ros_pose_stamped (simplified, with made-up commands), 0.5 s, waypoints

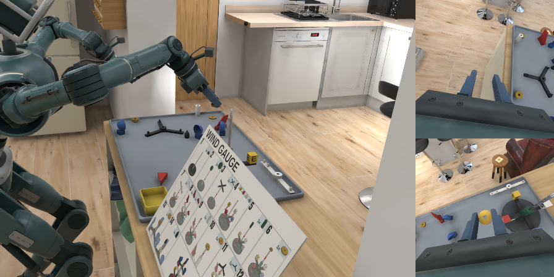R 607 -294 1045, 66 -10 -74, -15 -99 0, 28. L 433 250 967, 68 0 -74, 0 -100 0, 36. Base. Camera 195 -1390 1450, 31 86 -41, 95 -32 4
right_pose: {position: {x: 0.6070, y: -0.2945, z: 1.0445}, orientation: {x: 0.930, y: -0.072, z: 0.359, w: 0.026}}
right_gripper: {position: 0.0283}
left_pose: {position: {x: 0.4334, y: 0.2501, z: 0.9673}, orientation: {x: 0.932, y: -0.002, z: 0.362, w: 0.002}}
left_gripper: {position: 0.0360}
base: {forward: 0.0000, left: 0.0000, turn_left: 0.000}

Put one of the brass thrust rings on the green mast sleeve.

right_pose: {position: {x: 0.5994, y: -0.4047, z: 1.0962}, orientation: {x: 0.925, y: -0.122, z: 0.357, w: 0.046}}
right_gripper: {position: 0.0003}
left_pose: {position: {x: 0.4334, y: 0.2500, z: 0.9673}, orientation: {x: 0.932, y: -0.002, z: 0.362, w: 0.001}}
